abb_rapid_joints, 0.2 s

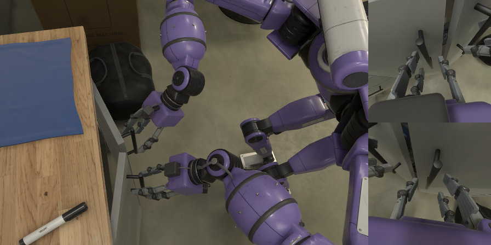R joints 129 67 -91 122 -130 65 82, 679 -27 751, 61 17 -77, 26 -97 -1, 61. L joints 127 83 -98 130 32 -54 87, 680 117 751, 73 -21 -65, -26 -96 1, 47. Torso joints 185. Camera 697 357 1529, -19 -46 -87, -96 25 8
T_ROB_R: MoveAbsJ [129.1,67.2,-91.2,121.9,-130.0,64.8,82.4], vmax, fine, tool0;
T_ROB_R: g_MoveTo 60.8;
T_ROB_L: MoveAbsJ [126.9,83.0,-98.2,129.7,32.1,-53.8,86.8], vmax, fine, tool0;
T_ROB_L: g_MoveTo 46.7;
Set_torso [185.4];

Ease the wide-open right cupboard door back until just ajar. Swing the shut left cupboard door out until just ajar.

T_ROB_R: MoveAbsJ [130.4,68.4,-90.5,123.5,-127.1,66.1,81.5], vmax, fine, tool0;
T_ROB_R: g_MoveTo 99.7;
T_ROB_L: MoveAbsJ [128.7,84.7,-98.1,131.6,36.1,-54.7,84.5], vmax, fine, tool0;
T_ROB_L: g_MoveTo 86.6;
